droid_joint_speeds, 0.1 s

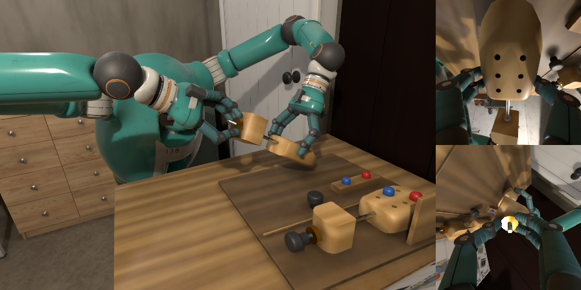R joints 112 97 -76 127 -47 31 105, 467 -99 1013, 25 82 -52, -52 56 64, 21, tips 0 -19 145, 12 18 146, -12 19 147. L joints 137 63 -109 95 -35 57 20, 510 52 923, -16 -52 -84, 95 -31 1, 75, tips 0 47 145, 12 -46 146, -12 -43 147. Torso joints 371. Base. Camera 789 -464 1160, -66 65 -37, 72 69 -8

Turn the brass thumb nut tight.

[0.32, 0.04, -0.37, 0.06, -0.03, -0.11, 2.25, 0.96, 0.000, 0.000, 0.000, 0.000, 0.011, 0.001, 0.000, 0.000, 0.000, 0.00, 0.00, 0.00, 0.00, 0.00, 0.00, 0.00, 0.52, 0.000, 0.000, 0.000, 0.000, 0.000, 0.000, 0.000, 0.000, 0.000, 0.001, 0.000, 0.000, 0.00]
